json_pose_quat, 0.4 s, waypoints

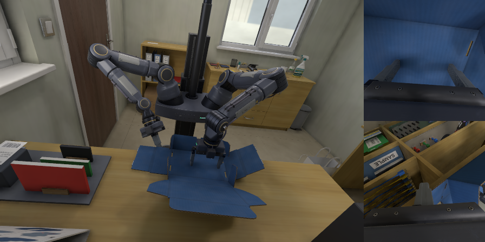R 412 -175 -7, 54 45 -71, 5 83 56, 0. L 521 35 15, 0 0 -100, 3 100 0, 109. Base. Camera 1058 -146 560, -85 8 -53, 2 99 12
{"right": {"position": [0.412, -0.175, -0.007], "rotation": [0.263, 0.108, 0.918, 0.275], "gripper": 0.000}, "left": {"position": [0.521, 0.035, 0.015], "rotation": [0.001, -0.016, -1.000, 0.000], "gripper": 0.109}, "base": [0.000, 0.000, 0.000]}

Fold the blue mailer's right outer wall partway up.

{"right": {"position": [0.420, -0.171, 0.035], "rotation": [0.224, 0.094, 0.931, 0.274]}, "left": {"position": [0.520, 0.036, 0.005], "rotation": [0.002, -0.017, -1.000, -0.001], "gripper": 0.110}}
